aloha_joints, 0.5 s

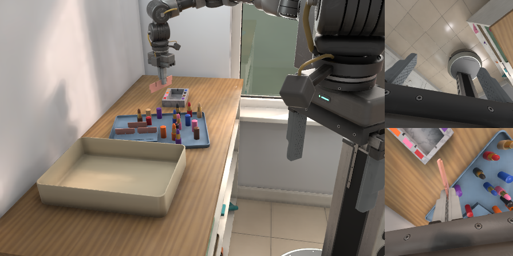R joints 102 81 -119 76 -74 6 58, 379 -689 1010, 0 0 -100, -47 88 0, 2. L joints 132 35 -134 83 -78 35 129, 562 393 1259, 0 0 -100, 0 -100 0, 110. Torso joints 867. Base. Camera 868 658 1519, -37 -81 -46, -90 43 -3
[2.306, 0.610, -2.341, 1.450, -1.358, 0.613, 2.244, 1.00, 1.780, 1.407, -2.073, 1.335, -1.293, 0.104, 1.018, 0.02, 0.867, 0.000, 0.000, 0.000]

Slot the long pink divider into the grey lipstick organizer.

[2.305, 0.609, -2.342, 1.447, -1.358, 0.614, 2.242, 1.00, 1.782, 1.522, -2.084, 1.072, -1.311, 0.149, 0.259, 0.00, 0.867, 0.000, 0.000, 0.000]
